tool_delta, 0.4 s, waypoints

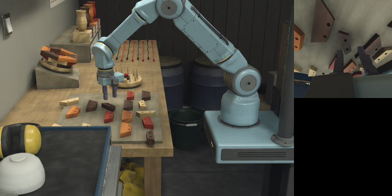R -165 534 1493, 1 100 0, 76 0 65, 34. Camera 603, 0 34 94, 100 0 0

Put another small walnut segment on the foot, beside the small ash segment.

R501497535500500501500
